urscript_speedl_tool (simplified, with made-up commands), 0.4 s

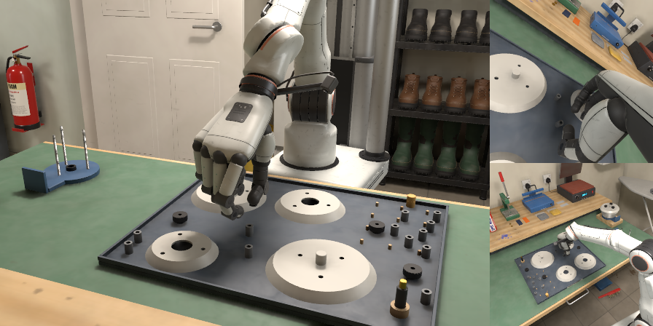R -1 387 767, 0 100 0, -51 -1 -86, 15, tips 24 41 154, 25 92 156, 9 61 105, -14 57 94, -30 55 85. Base. Camera 1263, 0 36 93, 100 0 0

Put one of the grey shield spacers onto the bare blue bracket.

speedl(in_tool([0.002, -0.001, 0.006, 0.00, 0.00, 0.00]), a=5)
rq_move(226)
set_thumb([0.000, 0.000, 0.000])
set_index([0.000, 0.000, 0.000])
set_middle([0.000, 0.000, 0.000])
set_ring([0.000, 0.000, 0.000])
set_little([0.000, 0.000, 0.000])
set_base([0.000, 0.000, 0.000])
